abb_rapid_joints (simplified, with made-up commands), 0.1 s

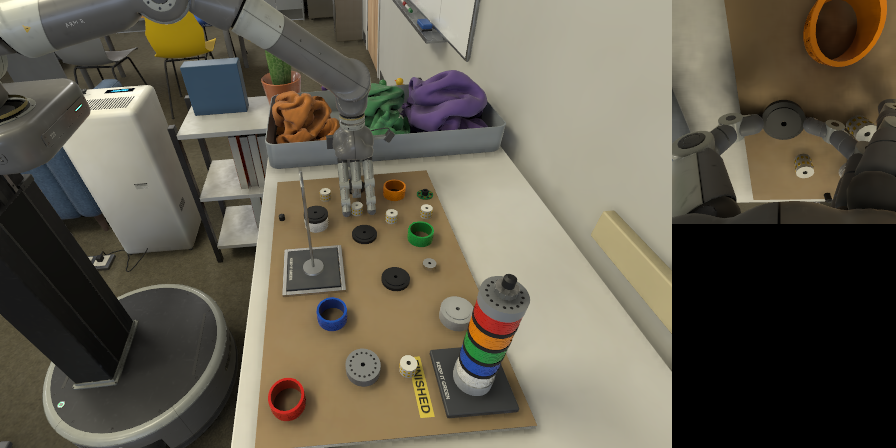R joints -7 73 -3 55 -15 61 81, 774 60 19, 0 -3 -100, -4 -100 3, 50, tips 0 -38 159, 30 121 160, 0 35 162, -30 118 163. Torso joints 844. Base. Camera 674 -765 626, 4 75 -67, 99 -10 -5
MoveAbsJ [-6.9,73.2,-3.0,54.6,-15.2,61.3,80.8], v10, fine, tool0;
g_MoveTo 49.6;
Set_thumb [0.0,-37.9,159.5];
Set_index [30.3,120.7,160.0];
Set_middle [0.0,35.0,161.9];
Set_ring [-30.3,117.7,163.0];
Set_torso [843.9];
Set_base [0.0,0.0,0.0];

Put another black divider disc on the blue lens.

MoveAbsJ [-7.0,73.1,-3.2,54.7,-15.4,61.4,80.7], v20, fine, tool0;
g_MoveTo 33.6;
Set_thumb [0.0,-35.0,159.6];
Set_index [30.3,114.0,165.1];
Set_middle [0.0,29.2,159.9];
Set_ring [-30.3,118.6,162.0];
